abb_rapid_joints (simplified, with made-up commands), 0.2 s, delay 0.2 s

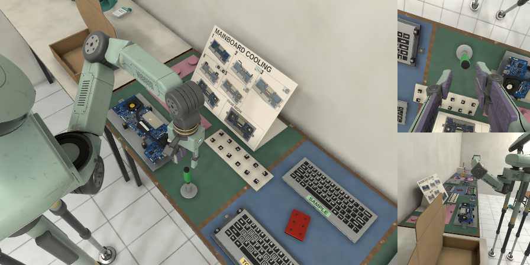R joints -46 113 59 127 51 97 73, 490 -146 218, -3 -2 -100, -28 96 -1, 36. Torso joints 617. Base. Camera 223 -519 974, 38 45 -81, 77 -64 0
MoveAbsJ [-46.2,113.4,59.1,127.5,51.0,96.6,72.8], v10, fine, tool0;
g_MoveTo 36.1;
Set_torso [616.9];
Set_base [0.0,0.0,0.0];

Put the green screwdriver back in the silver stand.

MoveAbsJ [-45.8,115.5,55.7,123.2,47.7,100.0,73.7], v100, fine, tool0;
